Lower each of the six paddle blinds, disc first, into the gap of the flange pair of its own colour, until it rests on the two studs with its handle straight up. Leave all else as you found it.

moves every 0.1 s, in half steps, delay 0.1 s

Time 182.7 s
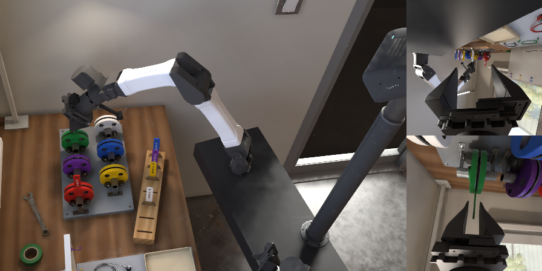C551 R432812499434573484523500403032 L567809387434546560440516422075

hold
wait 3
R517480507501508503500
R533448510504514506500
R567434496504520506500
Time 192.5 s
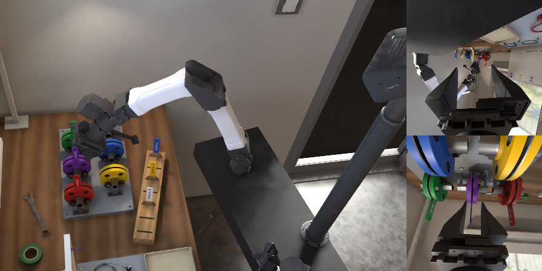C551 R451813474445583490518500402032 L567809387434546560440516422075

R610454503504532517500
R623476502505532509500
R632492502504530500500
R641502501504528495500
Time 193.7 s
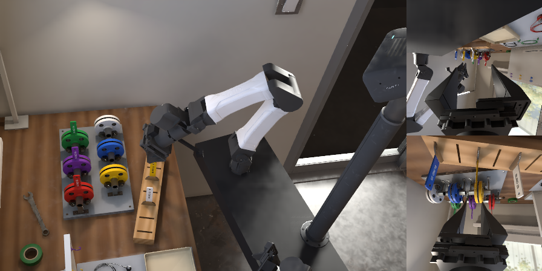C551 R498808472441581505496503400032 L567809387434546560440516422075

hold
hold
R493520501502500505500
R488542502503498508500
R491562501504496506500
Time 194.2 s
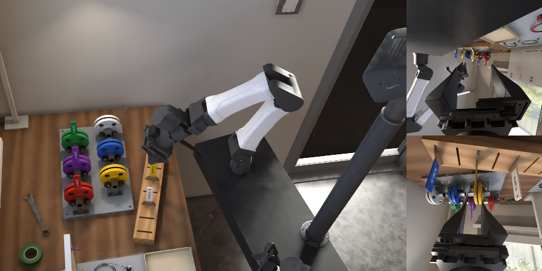C551 R498809471441581505496503400032 L567809387434546560440516422075

R496574500
R499566502504496502500
R500548500503498503468
R497528501503498503500
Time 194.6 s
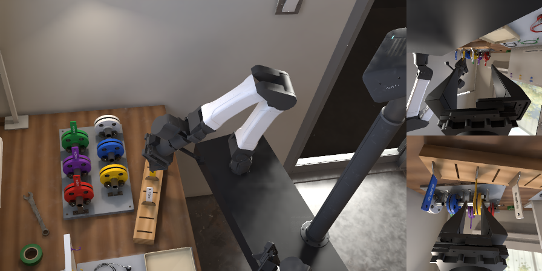C551 R500820472443582505497504400030 L567809387434546560440516422075

R496516500503498503500
R497512501
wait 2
R500480500504496500500
R501450498
R495416496502490496500
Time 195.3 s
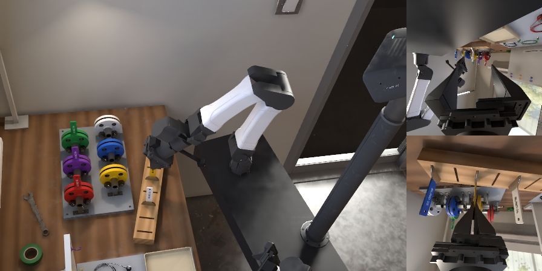C551 R500821472443582505497504400002 L567809387434546560440516422075

R484388491498482495500
R460382487496472494500
R442392482493464491500
R429404478494460489500
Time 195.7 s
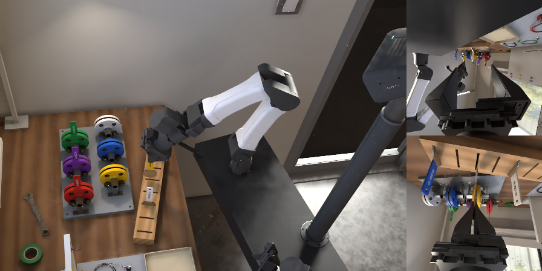C551 R497809471442582502501504400002 L567809387434546560440516422075

R419416476495458487500
R414424477497462488500
R412430482495470491500
R419446487498480495500
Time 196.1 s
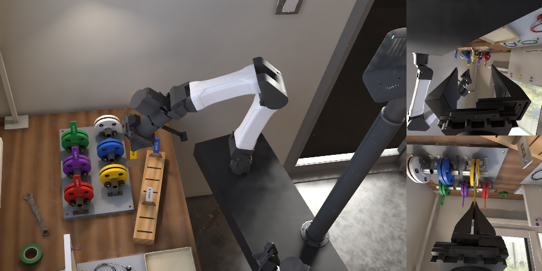C551 R482793468443582492517502401002 L567809387434546560440516422075

R431468494497488497500
R453502497499494497500
R471528501
R484532502499498497500
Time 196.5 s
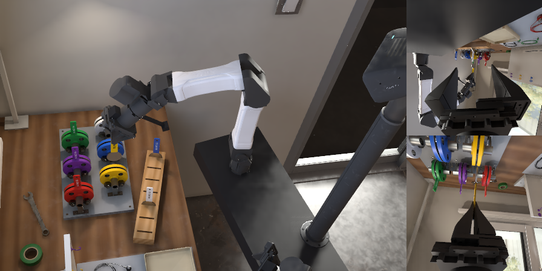C551 R470786467443581487523501403002 L567809387434546560440516422075

hold
hold
hold
R482502501499496513500
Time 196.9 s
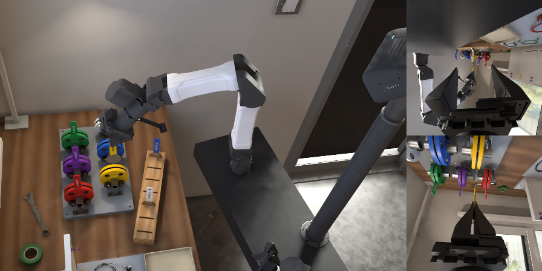C551 R469789467445582488523501403002 L567809387434546560440516422075

R478504500500494520500
R481526498500494515500
R486544498501496509500
R486540498
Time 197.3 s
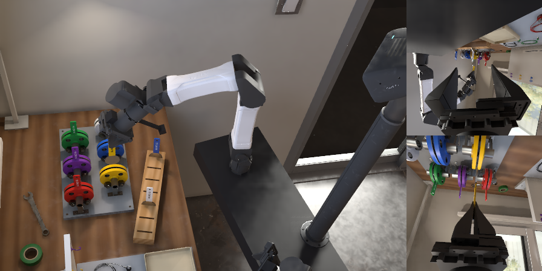C551 R469792467443582488524502403002 L567809387434546560440516422075

R486538498
R489538500500498504500
R491536501
R491528501
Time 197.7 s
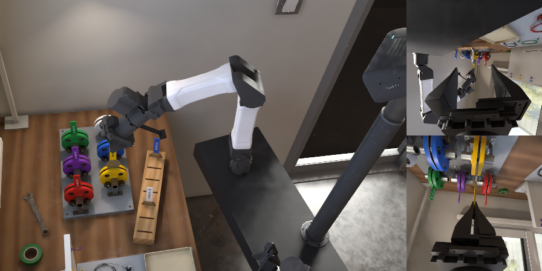C551 R469797467443581488524502403002 L567809387434546560440516422075

hold
hold
hold
R485524500496502505500
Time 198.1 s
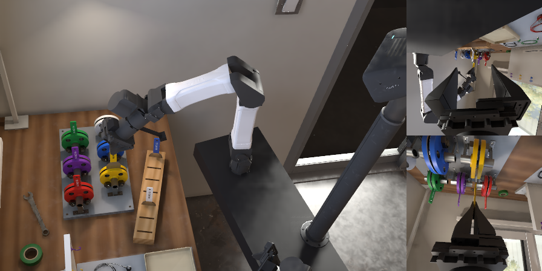C551 R469799467443581488524502403002 L567809387434546560440516422075

R483538499491504505500
R480556500491506505500
R484570502
R490574502
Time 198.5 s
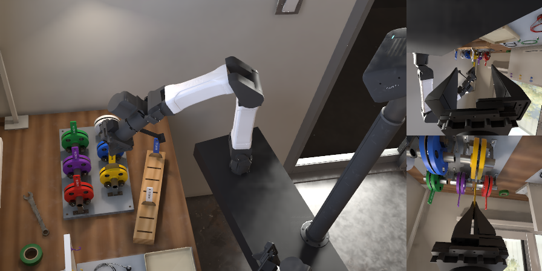C551 R468802467442580487523502403002 L567809387434546560440516422075

R497572501496502500500
R512568503495502496500
R518562503496502490500
R510540502496502494500
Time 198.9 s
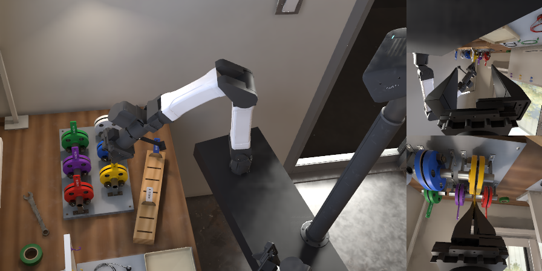C551 R470812468444582488522500403002 L567809387434546560440516422075

R504528500497502497500
R506524501497502497500
R506522501
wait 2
R504516500497502497530
R504512502498500499500
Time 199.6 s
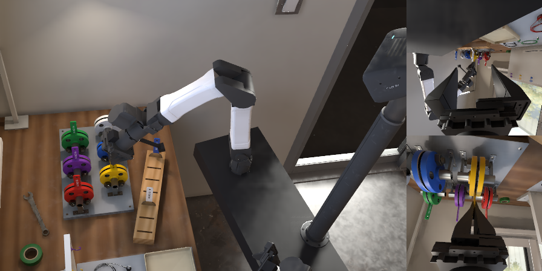C551 R469813468443581487522500403002 L567809387434546560440516422075

hold
hold
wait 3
R525492502502510494500
R549474503506520492500
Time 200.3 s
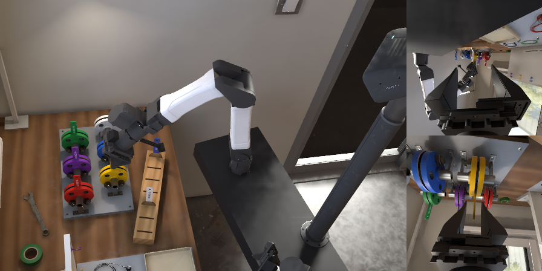C551 R469813468443581487522500403032 L567809387434546560440516422075

R572456500507534494500
R589442495509546499500
R589446475508552512500
R584464460506554518500
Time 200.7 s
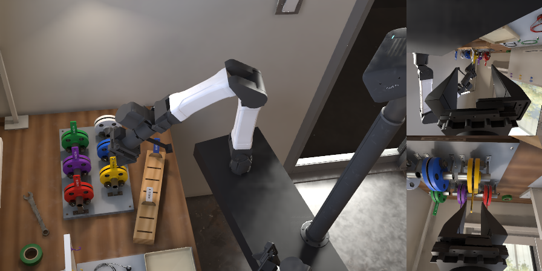C551 R476807466441581495512502401032 L567809387434546560440516422075

R600494449506548511500
R611516447509542504500
R603524452509530499500
R588526461508518497500
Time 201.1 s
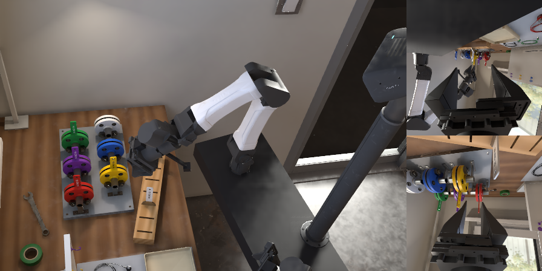C551 R489805454437577504498504400032 L567809387434546560440516422075

R560530476505510498500
R535530484504504500500
R518524494
R507514499502502501500
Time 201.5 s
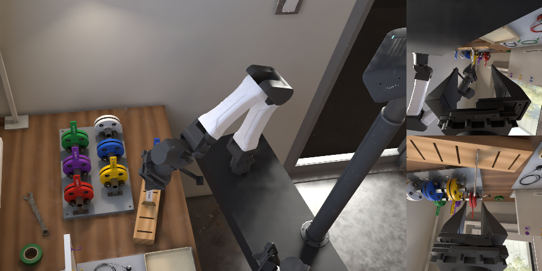C551 R498809449438578507496506400032 L567809387434546560440516422075

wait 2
R488526503499502506500
R480544507501502509500
R481564509501502509500
R488574512
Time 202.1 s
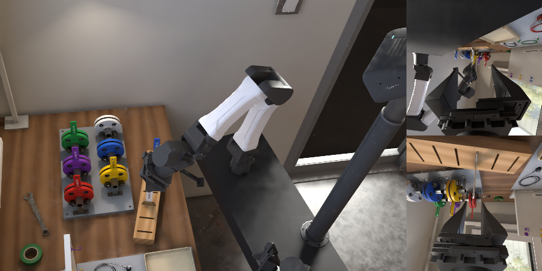C551 R497811448437578507496506400032 L567809387434546560440516422075

R492560514502502505500
R491542511502502505468
R490526509500500504500
R492516508501500503500
